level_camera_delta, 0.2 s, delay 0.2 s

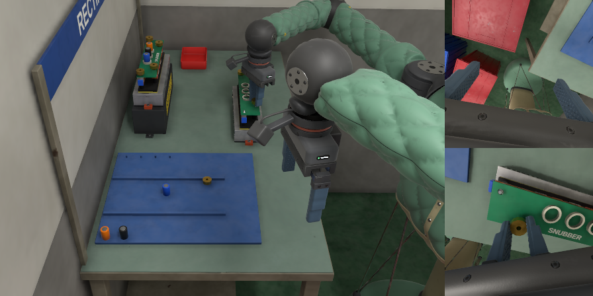R 115 753 1227, -1 100 0, -50 0 87, 22. L 134 508 560, 0 100 0, -21 0 98, 110. Base. Camera 876, 1 61 79, 100 -2 0

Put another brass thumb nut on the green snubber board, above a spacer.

R501503500500500500478 L500500500 B500500500
